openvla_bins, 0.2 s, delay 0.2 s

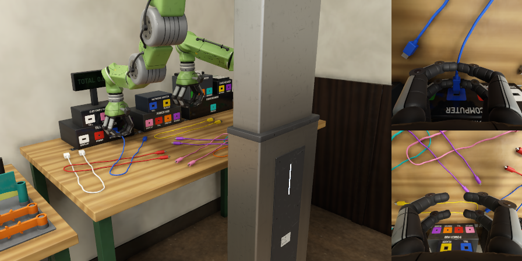R -29 -97 1389, 2 95 31, -75 22 -62, 23, tips 18 -20 131, 18 20 130, -18 20 130, -18 -20 130. L -312 23 1393, 2 95 31, -76 22 -61, 0, tips 17 5 131, 18 -6 130, -18 -13 132, -18 13 132. Base. Camera 477, -2 -95 -31

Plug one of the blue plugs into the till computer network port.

128 128 128 128 128 128 47 128 128 128 128 128 128 128 128 128 128 128 128 126 127 130 128 128 128 0 128 128 128 128 128 128 128 128 128 128 128 128 128 128 128
